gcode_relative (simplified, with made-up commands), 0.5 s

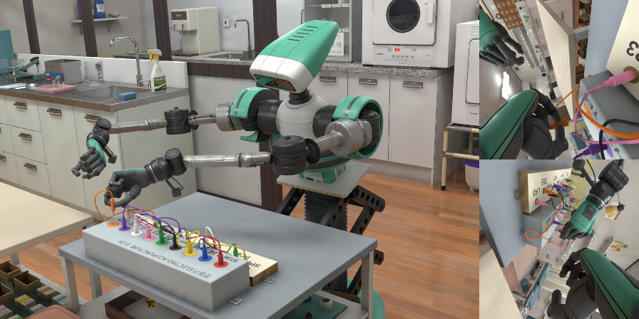R 704 -402 174, 90 0 -43, 0 100 -1, 12, tips 17 27 107, 18 66 107, 6 43 74, -10 40 66, -22 39 59. L 735 -207 132, 90 15 -41, -17 98 -2, 0, tips 18 -35 106, 19 -56 108, 6 -45 63, -10 -43 56, -22 -42 50. Base. Camera 1573 1043 676, -71 -64 -28, -66 75 -5

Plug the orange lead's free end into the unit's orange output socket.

T1 G91 G1 X0.0 Y0.0 Z0.0 A0.0 B0.0 C0.0 S12.1
T2 G91 G1 X5.2 Y-0.5 Z-10.1 A-0.1 B-0.6 C0.3 S0.0
T2 M100 (thumb) -0.9 7.2 3.7
T2 M100 (index) -1.3 -7.2 4.2
